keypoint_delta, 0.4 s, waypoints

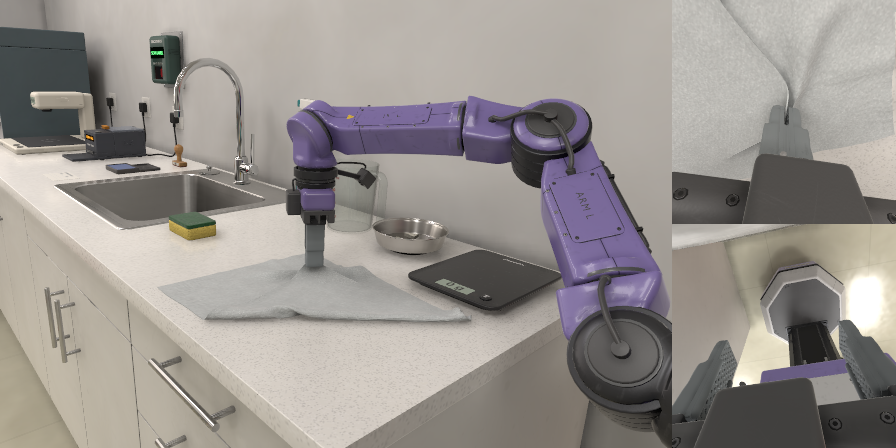R 622 177 479, 0 100 0, 66 0 -75, 94. L -28 293 802, 0 100 0, -18 0 98, 2. Camera 1238, 1 28 96, 100 -3 0

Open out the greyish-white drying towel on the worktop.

R500500500 L506415451500500495498500504
